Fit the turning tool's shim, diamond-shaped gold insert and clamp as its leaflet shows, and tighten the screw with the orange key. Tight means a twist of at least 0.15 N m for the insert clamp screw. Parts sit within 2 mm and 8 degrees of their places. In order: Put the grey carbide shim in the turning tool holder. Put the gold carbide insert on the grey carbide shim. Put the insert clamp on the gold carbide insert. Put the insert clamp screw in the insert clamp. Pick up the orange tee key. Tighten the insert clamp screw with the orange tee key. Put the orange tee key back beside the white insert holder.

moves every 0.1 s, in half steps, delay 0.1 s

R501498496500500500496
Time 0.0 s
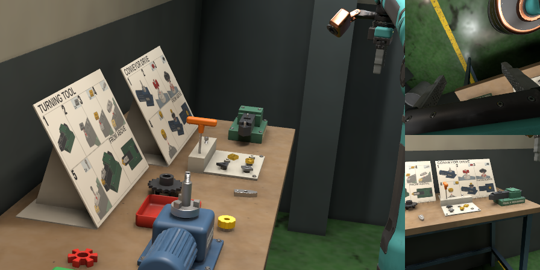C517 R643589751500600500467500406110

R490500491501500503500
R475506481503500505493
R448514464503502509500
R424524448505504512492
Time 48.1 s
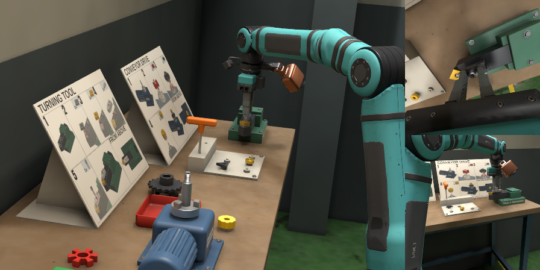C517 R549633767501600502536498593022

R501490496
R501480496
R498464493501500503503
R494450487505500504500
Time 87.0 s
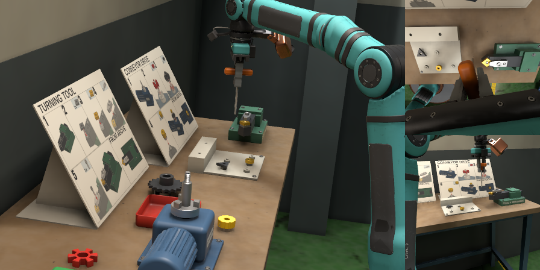C517 R536607744501600501499499600019

R444514394497514501500
R443520396498512499500
R443522396500512500500
R445526396499512502500
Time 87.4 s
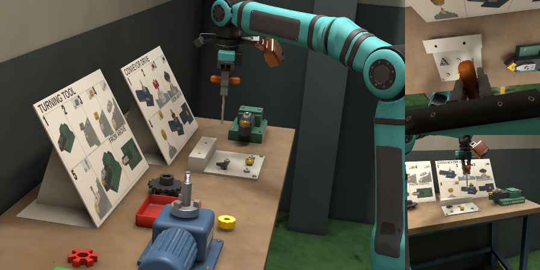C517 R526610724501600500507500600019

R445532396499514502500
R448534401497514501500
R457538419498510499500
R470536442497506501500
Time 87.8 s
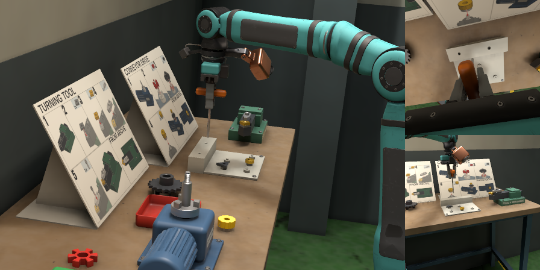C517 R516616705501600500516499599019

R487528469499504502500
R495518488
R499508496500500500500
R501502498
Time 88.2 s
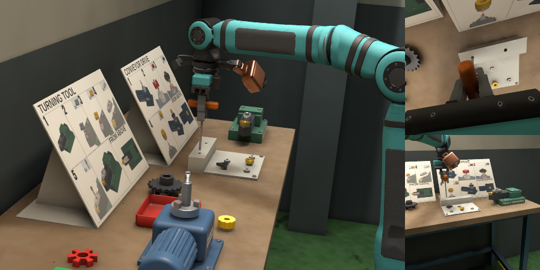C517 R512622698501600500520500598019

hold
hold
R503500499
R502502501500502500500
R502508501
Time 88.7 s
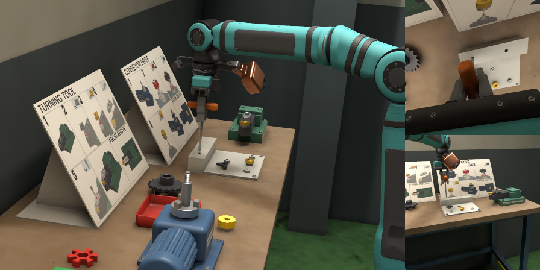C517 R512623698501600500519500598019

R503514499
R501522498
R501528498
R501534498
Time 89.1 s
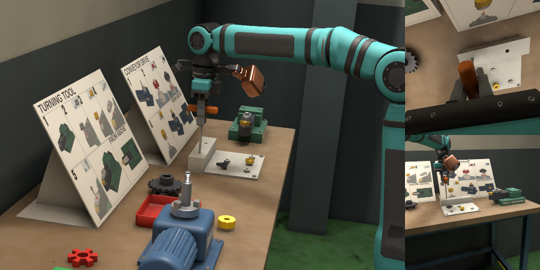C517 R512626698501600500520500598019

R503536499
R503530499
R503520499
hold
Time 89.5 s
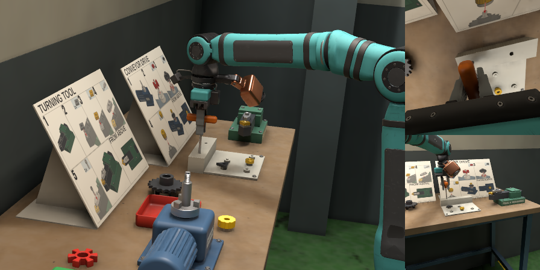C517 R512633698501600499520500598019

hold
R501498496
hold
hold
